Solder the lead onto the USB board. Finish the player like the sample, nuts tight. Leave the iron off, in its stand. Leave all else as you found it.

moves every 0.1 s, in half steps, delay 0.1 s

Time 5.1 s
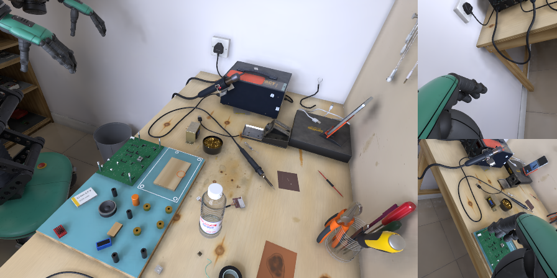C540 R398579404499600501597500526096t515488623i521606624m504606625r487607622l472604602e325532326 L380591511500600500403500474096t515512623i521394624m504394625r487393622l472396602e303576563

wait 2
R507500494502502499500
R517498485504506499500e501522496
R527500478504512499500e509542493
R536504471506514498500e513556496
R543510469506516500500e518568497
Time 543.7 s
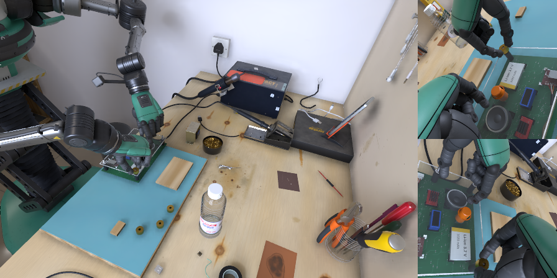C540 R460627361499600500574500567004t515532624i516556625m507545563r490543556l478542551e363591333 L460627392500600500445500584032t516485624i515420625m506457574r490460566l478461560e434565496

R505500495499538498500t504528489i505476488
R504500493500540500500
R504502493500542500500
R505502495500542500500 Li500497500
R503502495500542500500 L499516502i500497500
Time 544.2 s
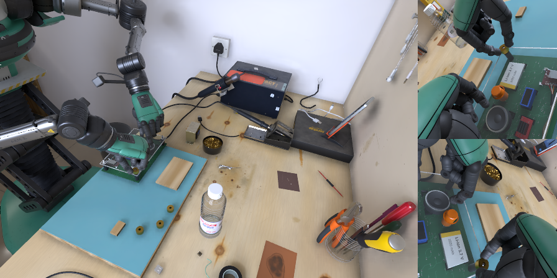C540 R461626361500600500592500538004t512532624i516557625m507545563r490543556l478542551e359595333 L460627392500600500445500584032t515486624i515420625m506457574r490460566l478461560e434565496

R503502495500540500500t508528489 Li500498500
R503502495498540501500
R503502495498542501500 Lt498502501
R501502496500542500500t511528489i504477489 Li500499501
R500502494500538500500
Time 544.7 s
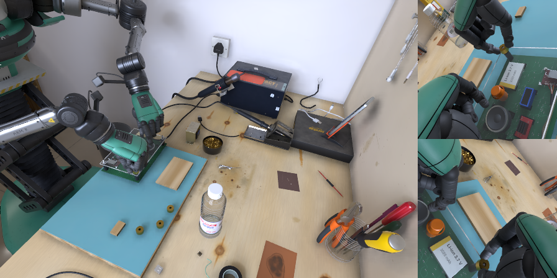C540 R461626361500600501600500505003t509532624i517556625m507545563r490543556l478542551e358598335 L460627392499600501445499584032t515485625i515420625m506457574r490460566l478461560e434565496

R500502494498526501500t514528488i504477489
R501502496498512501500 Lt499502500
hold
Li500499500
R501502498500500500500t515528488
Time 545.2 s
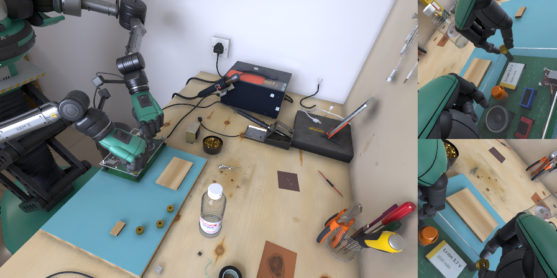C540 R461626360500600500600500493003t509533623i517556625m507545563r490543556l478542551e358599336 L460627392500600500445499584032t514485625i515420626m506457574r490460566l478461560e434565496

hold
Lt500503499i501500500
hold
R502500499500500500500t516529488i504478490
hold
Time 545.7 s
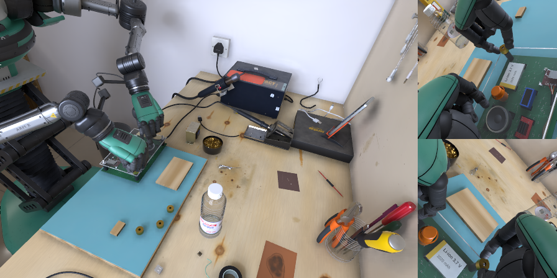C540 R461626360500600500600500494004t511532624i516557625m507545563r490543556l478542551e358599336 L460628392500600500445500584034t515487624i515420625m506457574r490460566l478461560e434565496

Lt500501500
hold
Rt514528489i504479491 Lt500500501
Rt508514496i502490496
Rt500499500i500500499 Li500501500
R502502499i500501500 Lt501500500
Rt500499500i499501500
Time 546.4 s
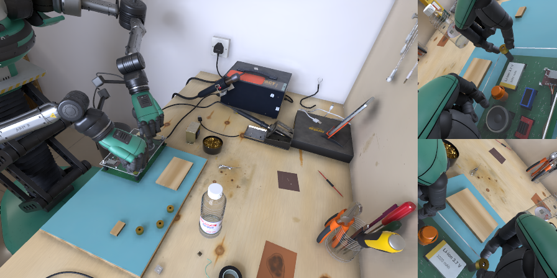C540 R461626360500600500600500494007t511530624i516558625m507545563r490543556l478542551e358599336 L460627392500600500445499584033t514487624i515420625m506457574r490460566l478461560e434565496

Rt501499500i499502500 Lt501499500
Rt501497500i499503500
Rt503495500i499507500m500500502r500499502l500500502
Rt503497500m500499507r500498506l500499504
Rt503500500m500499505r500499504 Lt501498501
Rm500499507r501497504l501498505
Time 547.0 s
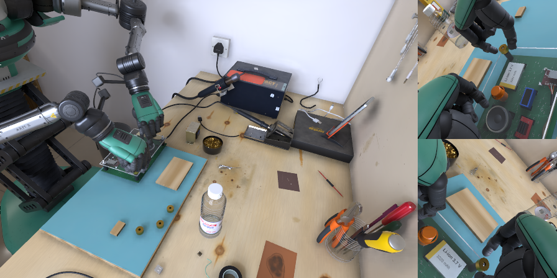C540 R461626360500600500600500494014t514526624i515566625m507544567r490541560l478541554e358599337 L460627392500600500446499584033t515487624i515420625m506457574r490460566l478461560e434565496

R502500499500492500500m500500505r501498504
R501502498500478500500m499500505l500500502 Lt501498500
R500502494500470500500r500500502l500500502 Li500502501
R499502496501466502500r499500502
R501502498501464502500m500500501r499501502l501499502 Li500502501
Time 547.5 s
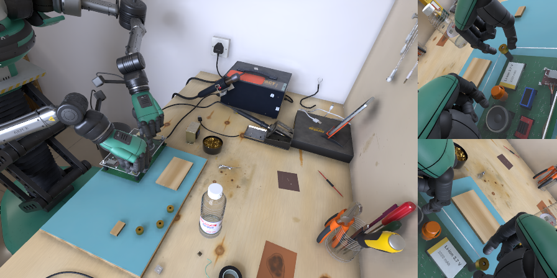C540 R461627360501600500600499509013t515527624i515567625m506543574r491539564l478540558e357597334 L460627392500600501446499584033t515486625i515420626m506457574r490460566l478461560e434565496

R502502499500464500500 Lt502498499i500502500
R502500499500464500500
R500500500500464500500
R502500499500466500500 Li500502500
R502502499500466500500 Lt500499500
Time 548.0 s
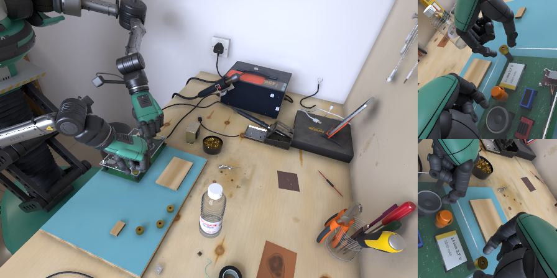C540 R460627360500600500592500540013t515527624i515567625m506543574r490540566l479539560e359594333 L460627392500600500446500584031t516485624i515421626m506457574r490460566l478461560e434565496

R502500499500464500500
R500500500501464502500
R501500502501474502500 Lt499500501
R502500501502488499500
Li501502500
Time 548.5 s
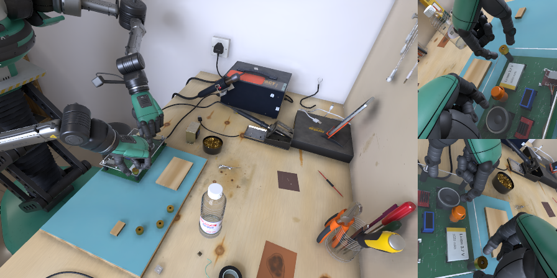C540 R460627360500600500578500563013t515527624i515567625m506543574r490540566l479539560e362592333 L460627392500600500446500584031t516485624i515421626m506457574r490460566l478461560e434565496

R501502498500500500500 L499518504
Rt500499500i500501500 Lt499501500
Rt501502500i501498500
R500502500t501511497i502489497m500500498r500500498l500500498 L499516504
Rt500504500i500496500m500501500r501500500l500500499 Lt498502500
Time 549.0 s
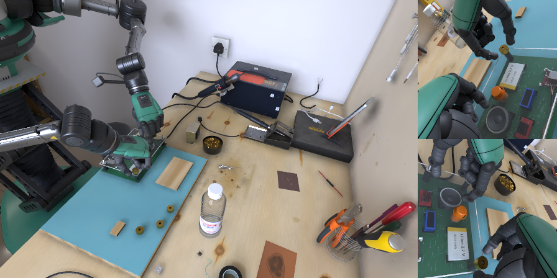C540 R460627360500600500578500563009t515530623i516564625m506543574r490540566l479539559e362592333 L460627392500600500445500584031t516485624i515421625m506457574r490460566l478461560e434565496

Rt500497501i499499501m500500501l500500501
R502502499t501501500i500499500m500500501r500500501l500500501
Rt501515496i502486496m500500498r499501498l500500498
Rt502526491i504476490m500500497r500500497l501500497
Rt503526490i504477490m500500497r500500497
Rt504526490i505477490m500500497r500500497l501501497 Lt497503500
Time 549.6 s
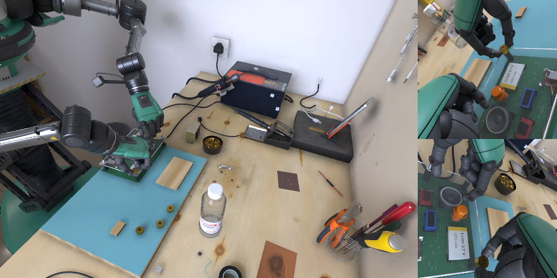C540 R460627360500600500578500563004t514533623i516559624m506543572r490540564l479539557e362592333 L460627392500600500445500584031t516485624i515421625m506457574r490460566l478461560e434565496

Rt503517494i503484494m500500497r500500497
Rt502510497i501491497m500500497r500500497l500500498 Li501501500
Rm500500497r500500497l500500498
Rm500500497l500500498
Rm500500497r500501497l500501498
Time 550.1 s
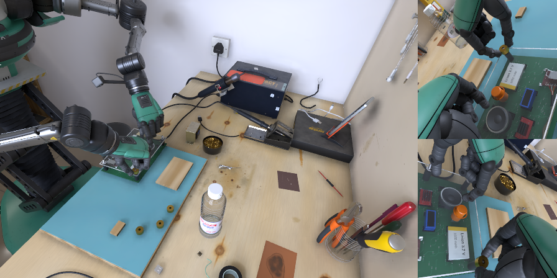C540 R460627360500600500578500563005t514532624i516560624m506544567r490540559l479540554e362592333 L460627392500600500445500584033t514486624i515421625m506457574r490460566l478461560e434565496

R500500500500504500500
R500500500500514500500m500500497l500501498 Lt500501500
R500500500500526500500t503511497m500501498r499501499
R500500500500534500500
R502500499500532500500 Lt501500500
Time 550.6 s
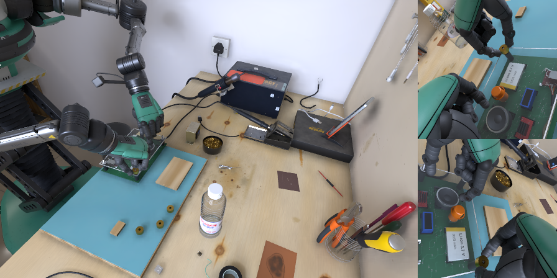C540 R460627360500600500583500556005t514532624i516560625m507544563r490541557l478541551e360593332 L460627392500600500445500584033t514487624i515421625m506457574r490460566l478461560e434565496

R502500501500520500500t503514496i502488496r500502499l500501500
Rt503511497i502491497 Lt501499500
L499518504
Ri501491497
R500500500500504500500t504512497i501490497
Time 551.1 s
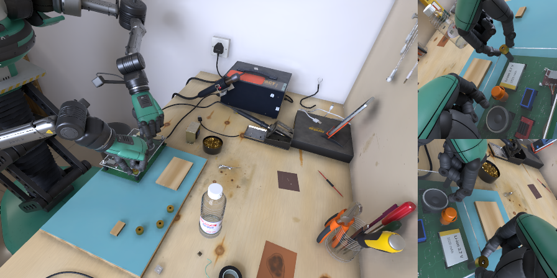C540 R460627360500600500590500543005t514532624i516560624m507545563r490543556l478542551e359594332 L460628392500600500445500584033t514487624i515421625m506457574r490460566l478461560e434565496

R500500500500514500500 Lt501499501
R502502499500526500500t504513496i502489496 Lt502498501
R502502499501534502500t504514496i502487496
R502502499500532500500 L499516504
R502500499500520500500t504515496 Li500501500
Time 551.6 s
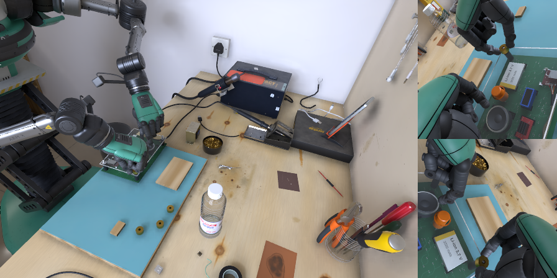C540 R460627360500600500597500523004t514533624i516559625m507545563r490543556l478542551e357596333 L460627392499600501446499584033t514486625i516420625m506457574r490460566l478461560e434565496

Rt505516495i501487495
Rt506516495i502486495 Lt502498500
Rt506519493i502484493 Li499502501
R500502500500504500500t507523491i504480491
R500502500500516500500t507526489i504478490
R500502500500528500500t507526489i504477490 Lt502498499
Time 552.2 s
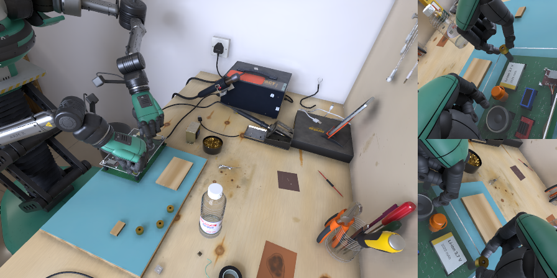C540 R460627360500600500598499518003t514534624i518559625m507545563r490543556l478542551e357597334 L460627392500600500446500584032t515486625i515421626m506457574r490460566l478461560e434565496

R502502501500534500500i501476489 L499518504
R502500501500532500500t508525490 Lt501499499
R502500499501520502500 Lt499501500i500501499
Rt511526489
Lt498502501
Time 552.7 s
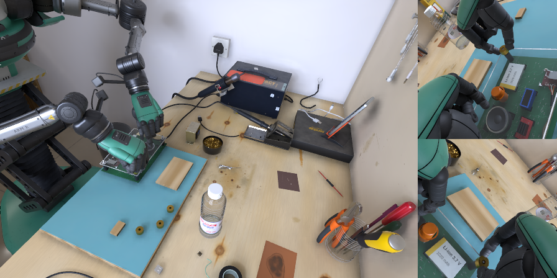C540 R460627360500600501600500495003t512534624i518559625m507545563r490543556l478542551e357599336 L460628392500600500446500584030t517484624i515421625m506457574r490460566l478461560e434565496

hold
Rt509519493i501483493
Rt503505499i500495499 Lt498503500i501501500
Rt500499500i500501500
Rt500499500i500501500 Lt497504500
Rt501498500i500502500 Li501501501
Rt501498500i500502500
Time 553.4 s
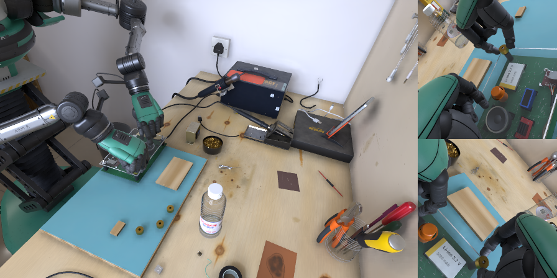C540 R460627360500600501600500495006t511532624i518561625m507545563r490543556l478542551e357599336 L460628392499600500445499584031t516485624i515421625m506457574r490460566l478461560e434565496

Rt501498500
Li501500501
R502502499498494501500t502498500i499501500m500499505r500498504l501498503 Lt498503500
R502502499498474501500i498502500m500498507r500499503l500499503
R501502498500452500500t502499500m500499507r500498507l501498505
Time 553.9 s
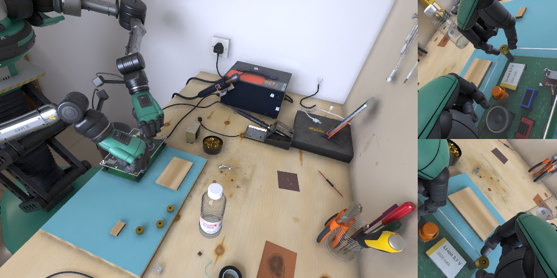C540 R460627360500600500600500502009t513529624i517563625m507543568r490542559l478541553e357598335 L460627392500600500445500584033t514487624i515421626m506457574r490460566l478461560e434565496

R501500498502440499500i498502500m500500505r500500504l500499503 Lt499501501
R501500498502438499500m500501503r500500504
R502500499500438500500m500500502r500500502l500500502 Lt500500501i500500499
R501500498500438500500m500500502r500500502
R502500499500438500500 Lt501499500
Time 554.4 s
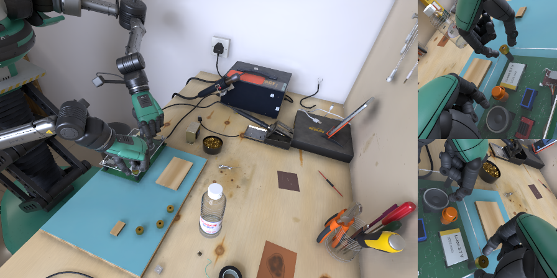C540 R460627360500600500585500553011t514529624i515565625m507543573r490541564l478540557e360593332 L460627392499600501445499584033t513487625i515421625m506457574r490460566l478461560e434565496

R502500499500444500500r500499501l501500502
R501500502500464500500t501500501r500499501
Rr500499501 Lt502499499
hold
Lt502498499i499500501
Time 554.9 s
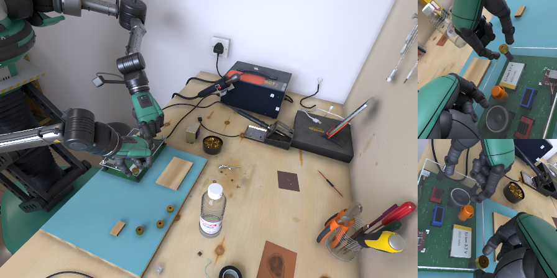C540 R460627360500600500568500573011t515529625i515566625m507543574r490540566l479540559e364590333 L460628392499600501446499584034t514487624i515421625m506457574r490460566l478461560e434565495

hold
R504502499 Lt502498500
R504502501t500504500i500498500
Rt500506500i500496500 Lt501499501
hold
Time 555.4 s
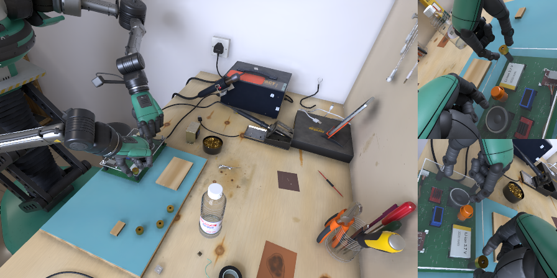C540 R460627360500600500568500573008t515531625i515564625m507543574r490540566l479540559e364590333 L460627392500600500446500584032t515486624i515421625m506457574r490460566l478461560e434565496

Rt500501499i500496500 Li500500501
Rt500500499i500496500
Ri500495500 Li501500500
Rt501513497i501491497
Rt503530489i504477489m500500497r500500497l500500498
Rt506542478i508465479
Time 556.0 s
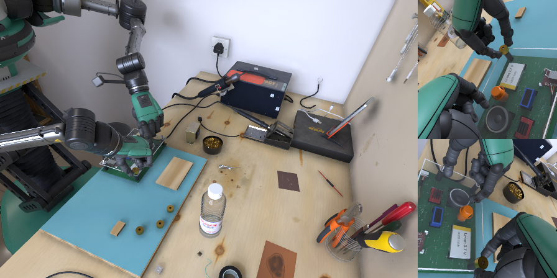C540 R460627360500600500568500573004t515532624i516559625m507543574r490540566l479540559e364590333 L460627392500600500446500584031t516485625i515421626m506457574r490460566l478461560e434565496

Rt507543476i505463476m500500497r500500497l501500497
Rm500500497r500500497 Li500499500
Ri506464477m500500497r500500497l501500498
Rt512542476i507464478m500500497r500500497l500500498
Rm500500497r500500497l500500498
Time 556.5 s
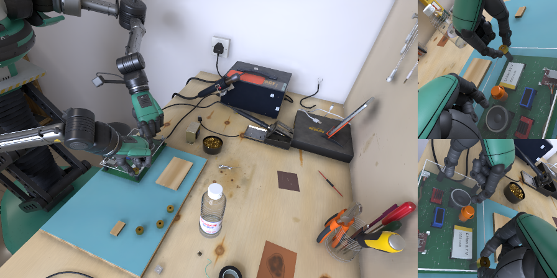C540 R460627360500600500568500573002t511534624i517558624m507543569r490540561l479540555e364590333 L460627392500600500445499584031t516485625i515420625m506457574r490460566l478461560e434565496

Lt499501500
Rm500500497r500501498l500501498 Li500501500
hold
R505500496500506500500
R505500496500524500500t512542476m500501498r499501499l500501498
R503500497500544500500 Lt499501500
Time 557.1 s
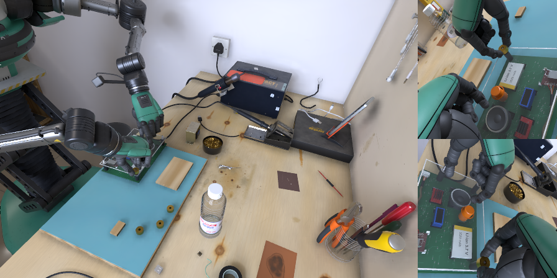C540 R460627360500600500570500572002t512534624i517558625m507544564r490541558l479541552e363591333 L460627392500600501445499584031t515485624i515420625m506457574r490460566l478461560e434565496

R503500497500556500500
R503500497499560498500t515542476r500501499
R505500495499560498500e480514495 L499516504
R505500495500560500500t519542476r500502499 Li501501501
R504500493498560501500 Lt499502500
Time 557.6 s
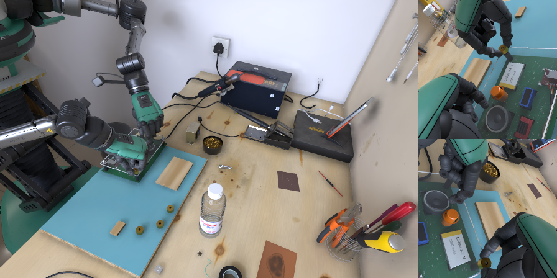C540 R460627361500600501595500532000t505535623i518557624m507545563r490542556l478541551e358595332 L460627392500600500445499584031t515485624i515420625m506457574r490460566l478461560e434565496

R504500493498560501500t523542475i506467479
R502500491498562499500
R502498491498556499500t528541476i506469481
R502498491498536501500 Lt499501500i500502500
R501498489498516501500t520540479i505468479
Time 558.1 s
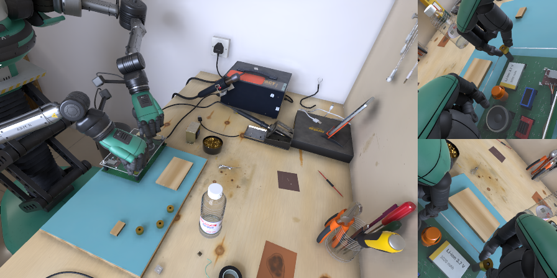C540 R461627361500600501599500485000t499538621i518552623m507545563r490543556l478541551e358599337 L460627392500600500446500584032t515486624i516420626m506457574r490460566l478461560e434565496

hold
hold
Rt521527486i505476483
Rt510515492i502489492 Lt501499500i499499500
hold
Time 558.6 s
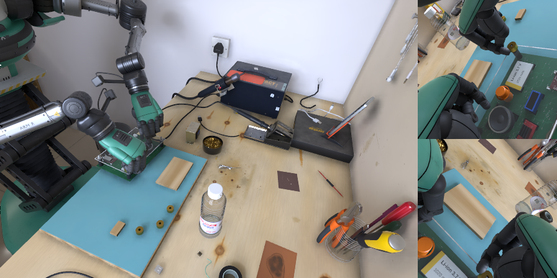C540 R460628360500600500598500481000t509559614i520534614m507547562r490543556l478541551e358599337 L460627392500600499446501584032t514487624i516422625m506457574r490460566l478461560e434565496

Rt510516491i503489492 Li499499500
Ri503488491m500498500 Li499499500
Li499499500
hold
Rt507512494i502492493m500499499r500501498l500501499 Li499499501
Rt506505499i502498497m500500498l500501498
Rt505498503i501505501m500501498r500501498 Li499498501
Rt504492507i499511504m500501498r500501498l500501498
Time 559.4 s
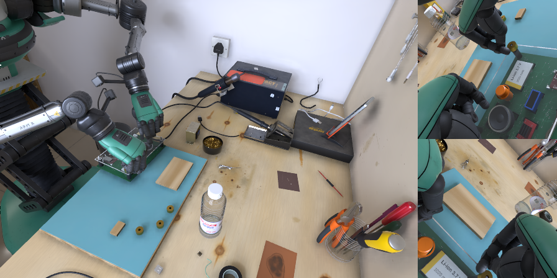C540 R460628360500600500598500481000t510558616i520536615m506549563r490544554l478542549e358599337 L460627392500600499446501584032t515486624i514421625m506457574r490460566l478461560e434565496

Rt503485509i499517507 L501516504i500499500
Rt502485507i499517507m500497499r499500501l500500502
R502500499t502489505i498516506m500495511r500496513l501496512 L501514504
R504494499t504492503i499513505m500495512 L501510504
R504490501t504495502i499510503r500498509 L501508504
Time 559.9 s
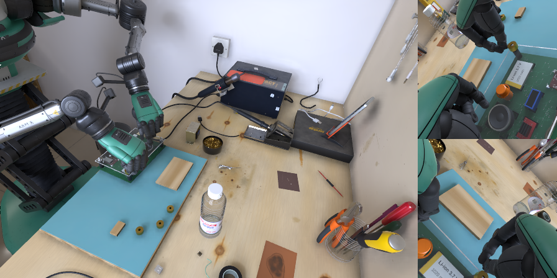C540 R461626360500600500598500481000t510544625i519555623m506544571r490540564l478539558e358598337 L460627392500600500446500584032t515485624i514420625m506457574r490460566l478461560e434565496

Ri500505500 Li501500501
Rt501500500i499504500 Lt499501501
Ri498504501
Rt502503500i499506501 L500500500500500500500
Rt502505498i499503500m500500497r500500498l501500498
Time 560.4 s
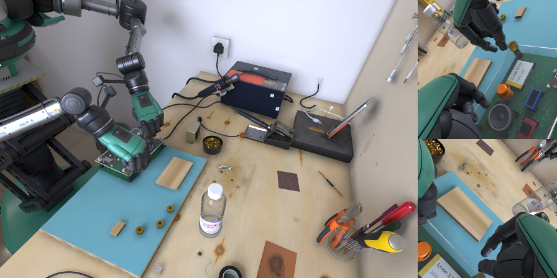C540 R461626360500600500598500481000t513543625i517563624m506543574r490540566l478539560e359598337 L460627392500600500446500584032t515486625i515420626m506457574r490460566l478461560e434565496

Ri499500500r500500497l501500497 Lt500500499i500500499
R500498500m500500497r500500497
Rm500500497r500500497l500500498 Li500501499
Rt502511495i502488496r500501498l500501498
Rt503522489i503478491m500500497r500501498l500501498
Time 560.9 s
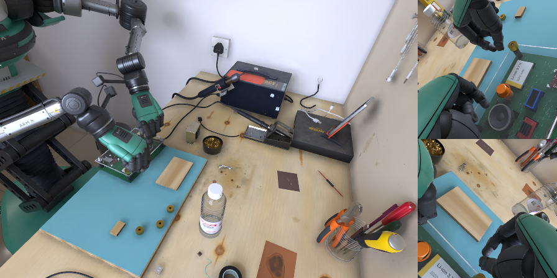C540 R461626360500600500598500481000t515549623i517561623m506543570r490540562l479540556e359598337 L460627392500600500446500584032t515486624i515421625m506457574r490460566l478461560e434565496

Rt502517492i502483494m500500497r500500497l501501498
Rt501507497i501493498m500500497r500500497l500501498
Rt501498500i500502500m500500497l500501498
Rt501496501i500504501m500500497r500501497l500500498
Rm500501499r500501499l500500499
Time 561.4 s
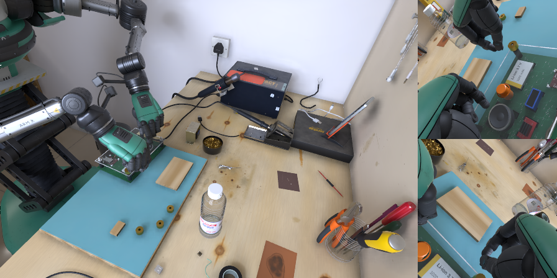C540 R461626360500600500598500481000t515548622i516562624m507544565r490541558l478541553e359598337 L460627392500600500446500584032t515486624i515421625m506457574r490460566l478461560e434565496

Rt501500500i500501500m500500501r500501501l500500501
Rt501506498i501494499 Lt500499501
Rt501507497i501492498m500501500r500501500l501500500
Rm500501498r500501498l500500498
Rt499498501i499502501l500501498
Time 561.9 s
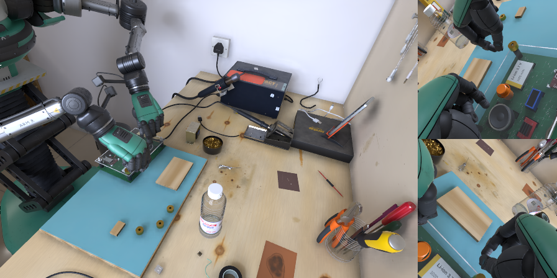C540 R461626360500600500598500481000t516550622i516561624m507545565r490542558l479541553e359598337 L460627392500600500446500584032t515486625i515421625m506457574r490460566l478461560e434565496

Rm500499500r499500500l500500499
Rt500498501m500499502r500499502l501499502
Rt501502499i500498499m500499503
Rt501506498i501494498m500500501r500500501l500500501 Lt501500499
Rm500501499r500501498l500501499
Rt500504499i500497499m500501498l500501498
Rt500498500i500502500
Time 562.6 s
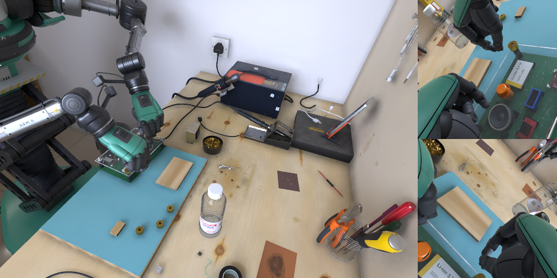C540 R461626360500600500598500481000t515550622i516561624m507544565r490542558l478541553e359598337 L460627392500600500446499584032t515486624i515421625m506457574r490460566l478461560e434565496

Rm500500501r500500501l500500501
Ri500501500m500500502r500499502l500499502
Rt500501500i500499500m500499503r500499502l501499502 Lt499500501
Rt500505499i500494499m500500501
Rm500500499r499501499l500501499
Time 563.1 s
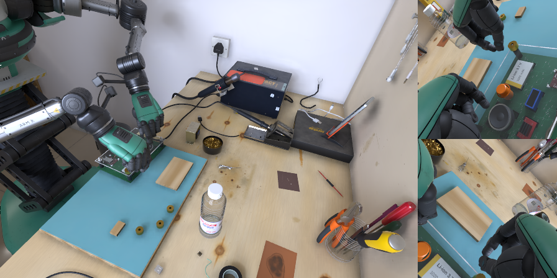C540 R461626360500600500598500481000t515548622i516563624m507544567r490542559l479540554e359598337 L460627392500600500446500584031t515485624i515421625m506457574r490460566l478461560e434565496

Rt501505498i501494499m500500497r499501498l500501498
Rt500499500i500500501m500500497r500501497
Rt500498500i500502500m500501500r500500499 Lt500501499
Ri500501500m500500502r500499501l500499501
Rt500502499i500498499m500500503r500499503l500499502
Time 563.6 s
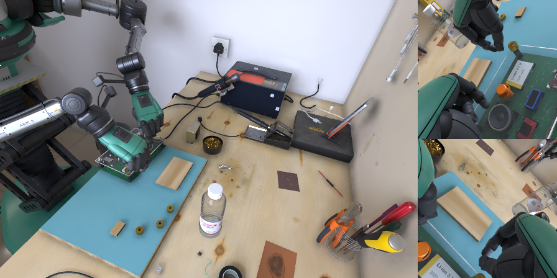C540 R461626360500600500598500481000t515548623i516562624m507544565r490542557l478541552e359598337 L460627392500600500446499584032t515486624i515421625m506457574r490460566l478461560e434565496

Rt501506498i501494498m500500501r500500501l500500501
Rm500501498r500501499l501501499 L500500500
Rr500501498
Rt500498501i499502501 Li499499501
Rm500499501r500500501l500499501
Rm500499502r500499502
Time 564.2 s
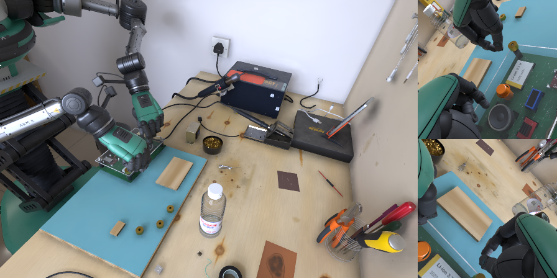C540 R461626360500600500598500481000t515548623i516562624m507545564r490542557l479541552e359598337 L460627392500600500446500584032t515486624i515421625m506457574r490460566l478461560e434565496

Rt500502499i500498499m500499503l500499502
Rt501506498i501494498m500500501r499500500l501500500
Rm500501498r500501498l500501499
Ri501495499l500501498
Rt500498500i500501500
Rm500500501r500500501l501500501 Li500499499
